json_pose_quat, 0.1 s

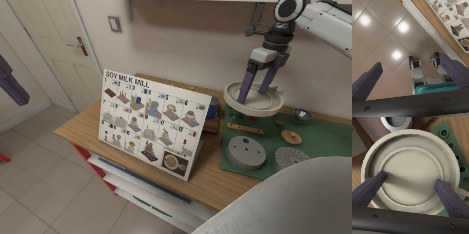R 376 -507 198, 0 0 -100, 2 -100 0, 112. L 416 145 373, 0 0 -100, 0 -100 0, 128. Base. Head -30 43. Camera 142 -43 494, 63 -37 -68, -50 -87 0
{"right": {"position": [0.376, -0.507, 0.198], "rotation": [0.002, -1.000, -0.009, 0.000], "gripper": 0.112}, "left": {"position": [0.416, 0.145, 0.373], "rotation": [0.001, -1.000, 0.000, 0.000], "gripper": 0.128}, "base": [0.000, 0.000, 0.000], "head": [-0.525, 0.752]}

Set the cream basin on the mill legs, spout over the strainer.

{"right": {"position": [0.376, -0.507, 0.202], "rotation": [0.001, -1.000, -0.010, 0.000], "gripper": 0.123}, "left": {"position": [0.416, 0.146, 0.373], "rotation": [0.000, -1.000, 0.000, -0.001]}, "base": [0.000, 0.000, 0.011]}
